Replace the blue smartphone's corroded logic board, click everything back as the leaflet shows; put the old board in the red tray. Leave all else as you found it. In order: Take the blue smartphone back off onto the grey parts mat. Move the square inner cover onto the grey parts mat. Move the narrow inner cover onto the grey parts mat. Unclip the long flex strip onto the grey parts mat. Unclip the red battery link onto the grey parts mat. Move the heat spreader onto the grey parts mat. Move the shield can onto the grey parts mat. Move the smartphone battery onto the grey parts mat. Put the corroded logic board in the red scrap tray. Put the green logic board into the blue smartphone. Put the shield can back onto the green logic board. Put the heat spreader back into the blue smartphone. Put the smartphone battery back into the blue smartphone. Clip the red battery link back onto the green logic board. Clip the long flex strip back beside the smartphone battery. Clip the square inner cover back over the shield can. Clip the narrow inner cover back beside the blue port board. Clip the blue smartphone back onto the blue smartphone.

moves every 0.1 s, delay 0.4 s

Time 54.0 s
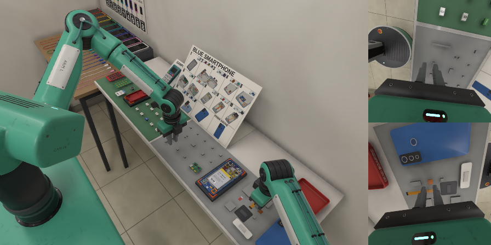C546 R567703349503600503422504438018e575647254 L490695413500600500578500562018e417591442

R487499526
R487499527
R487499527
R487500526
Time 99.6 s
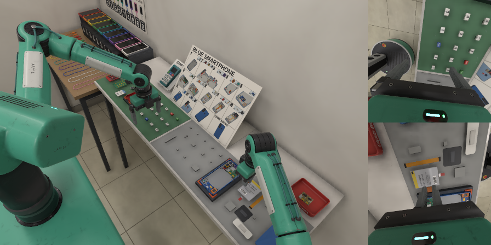C546 R557699369499600501422500438014e569663277 L461690444500600500578500562110e374601444

R495504510
R498502503
R499501500
hold
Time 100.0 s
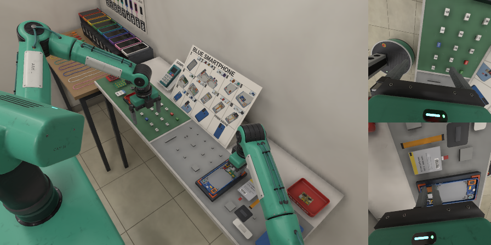C546 R552701380499600501422500438014e565663287 L461690444500600500578500562110e374601444

hold
hold
hold
hold
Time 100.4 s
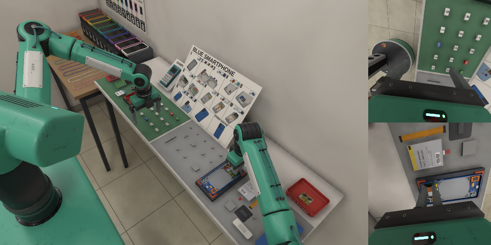C546 R552702382499600501422500438014e564664290 L461690444500600500578500562110e374601444

R500501498
R501503499
R501504499
R500503499
R499502498
R499501498500500500504
hold
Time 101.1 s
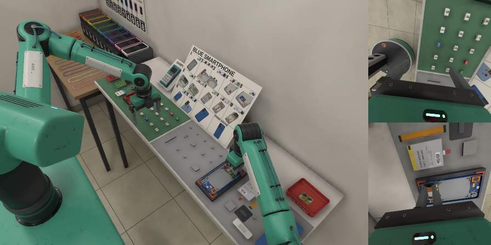C546 R552703382499600501422500438014e564664290 L461690444500600500578500562110e374601444

R500500499500500500497
hold
hold
hold
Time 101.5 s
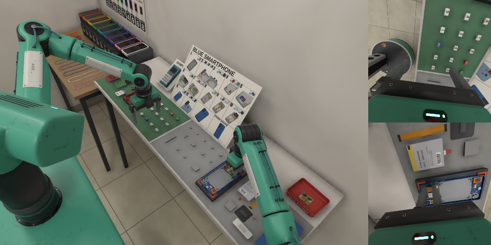C546 R552704382499600501422500438018e564665290 L461690444500600500578500562110e374601444

hold
R500497499500500500504
R498495499
R491495499
R485498498
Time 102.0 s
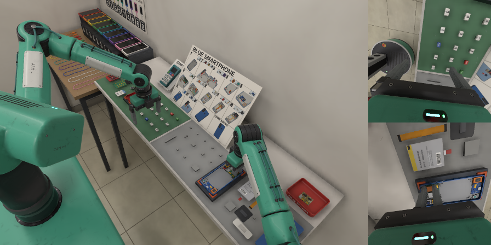C546 R552704382499600501422500438015e564665290 L461690444500600500578500562110e374601444

R488501498
R495502498
R499503499
R500503499
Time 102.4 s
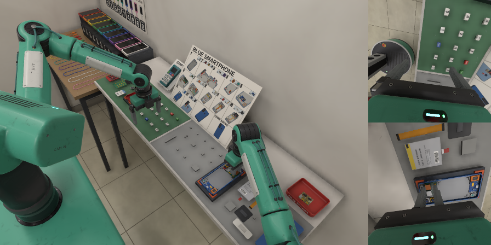C546 R550703382499600501422500438019e564665290 L461690444500600500578500562110e374601444

R500503499
hold
hold
R500498499
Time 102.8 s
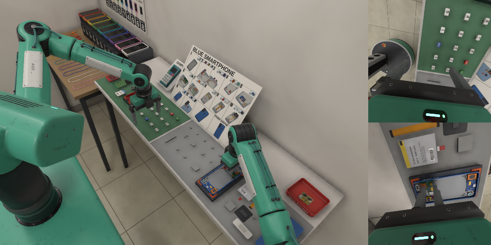C546 R547704382500600501422500438018e563666291 L461690444500600500578500562110e374601444

R500493498
R504488494502500501500
R509487489504500502540e508494485
R517490479507500505540
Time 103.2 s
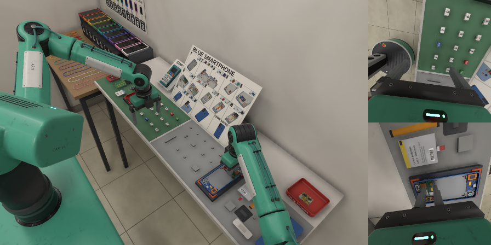C546 R547704382500600501422500438019e563666291 L461690444500600500578500562110e374601444

R524493471509500507540
R528499466510500509533
R527503468510500508500
R521508476508500506500
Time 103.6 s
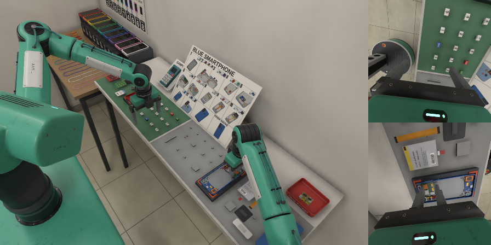C546 R550700379498600504422501438038e565665288 L461690444500600500578500562110e374601444

R513510485505500504500
R505508493
R501503497
hold
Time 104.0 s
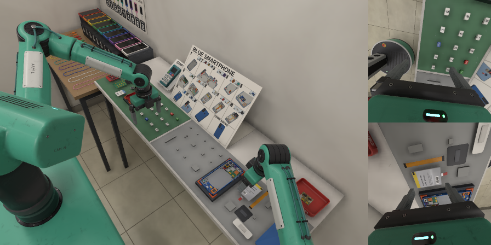C546 R561701367486597518422500438082e569668268 L461690444500600500578500562110e374601444

hold
hold
hold
hold
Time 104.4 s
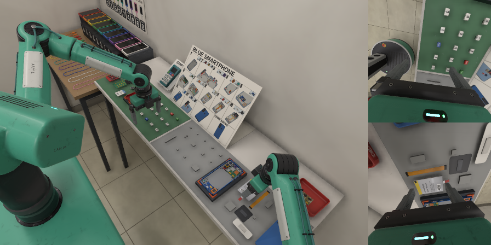C546 R563703364484596521422500438082e568671262 L461690444500600500578500562110e374601444

R500505499501500500500
R500509499
R500509498
R501505498
hold
R500501499
R499500499500500500493
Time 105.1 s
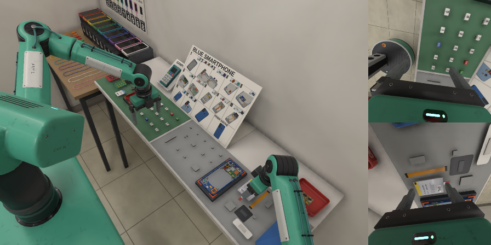C546 R563705364484596521422500438082e568672261 L461690444500600500578500562110e374601444

hold
hold
hold
R500499499500500500496
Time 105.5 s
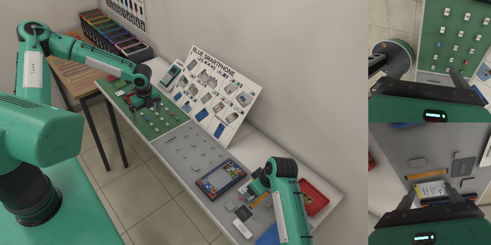C546 R564707364484596521422500438082e568672261 L461690444500600500578500562110e374601444

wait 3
R499494499
R499490499
R496486500
R491485502
R482485506
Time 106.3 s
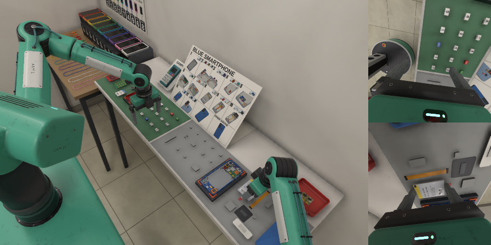C546 R564707364484596521422500438077e568672261 L461690444500600500578500562110e374601444

R475488509e500496512
R471492510
R472496509
R471499509
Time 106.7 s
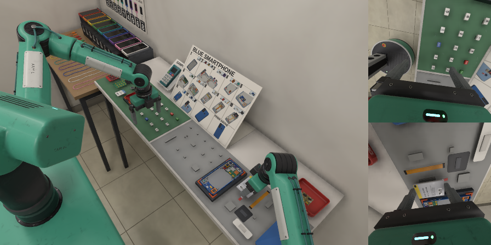C546 R561702365484596521422500438077e568671262 L461690444500600500578500562110e374601444

R471500510
R471501510
R473502509
R479503507
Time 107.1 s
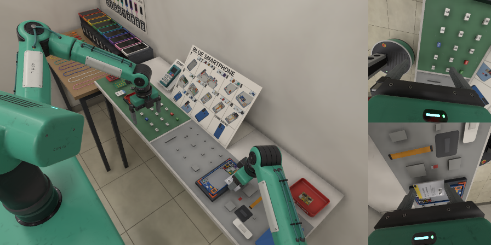C546 R550699369484596521422500438077e568670267 L461690444500600500578500562110e374601444

R487503504
R494502501
R498500499
hold
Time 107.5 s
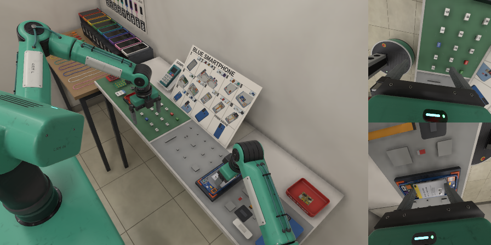C546 R538700374484596521422500438077e566673273 L461690444500600500578500562110e374601444

hold
hold
hold
hold
R499503499502500501500
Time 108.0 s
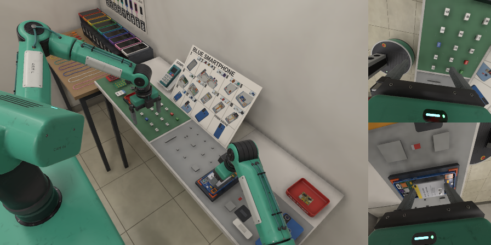C546 R536701375484596521422500438077e565674275 L461690444500600500578500562110e374601444

R499507499503500502500
R499507499503500502500
R500504499
R500502499
R500501498
R501500497
R501500496
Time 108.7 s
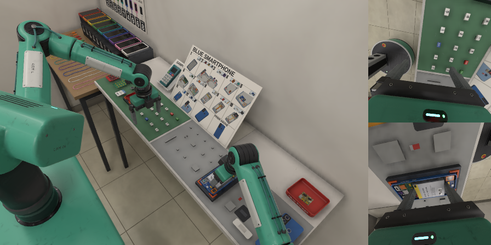C546 R536703375482595524422500438077e564676273 L461690444500600500578500562110e374601444

R501500497
R501500498500500500514
R500500498500500500505
hold
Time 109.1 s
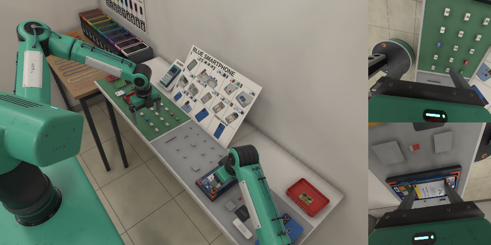C546 R536704375482595524422501438077e564676273 L461690444500600500578500562110e374601444

hold
hold
hold
hold
hold
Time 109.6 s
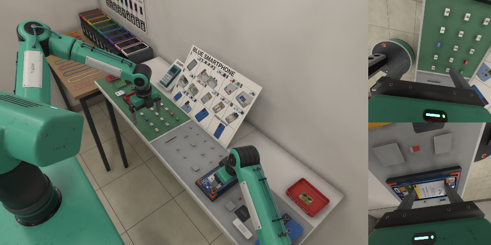C546 R536704374481595524422500438077e564676272 L461690444500600500578500562110e374601444

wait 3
R500496498
R500492498
R501489496499500499500
R504490493498500498460
R510492489496500496460
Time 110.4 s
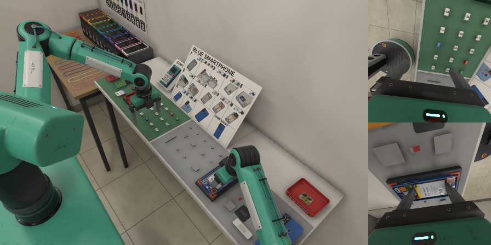C546 R536704374481595524421500438082e564676272 L461690444500600500578500562110e374601444

R515493485494499495460e507486497
R516495483493499495464e507485496
R517497482493500495500
R517499482493500495500
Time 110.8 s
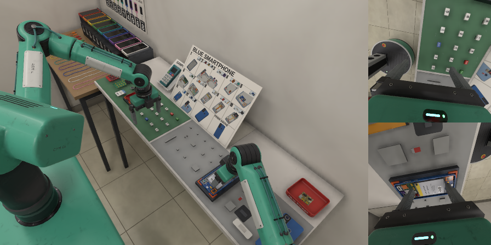C546 R537701373483596523421500438081e565675272 L461690444500600500578500562110e374601444

R517500482493500495500
R516505482493500495500
R516511483493500495500
R512515486495500496500
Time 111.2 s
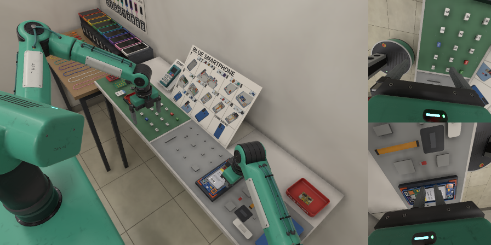C546 R544699367489598514422500438023e568669271 L461690444500600500578500562110e374601444

R507515491497500497500
R503510495
hold
R500500499
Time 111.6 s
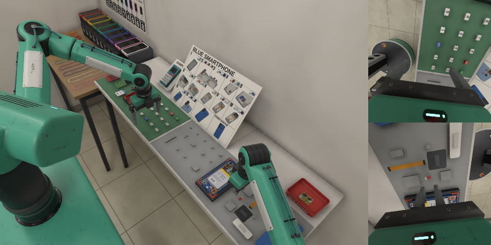C546 R551702360497600504422500438023e569667268 L461690444500600500578500562110e374601444

hold
hold
hold
hold
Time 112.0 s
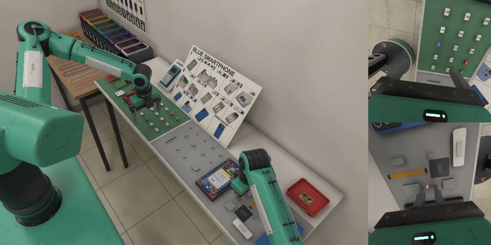C546 R553706358499600501422500438023e569668266 L461690444500600500578500562110e374601444

hold
R499504498500499500500
R499509498
R500510498
R500506499
R500503499
hold
R500500499500500500495
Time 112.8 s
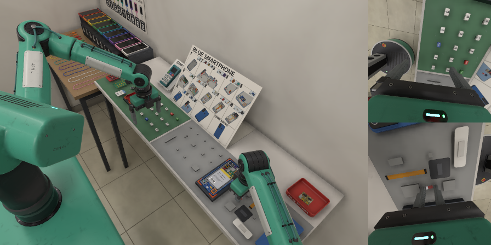C546 R553709358499600501422500437023e569669266 L461690444500600500578500562110e374601444

hold
hold
hold
hold
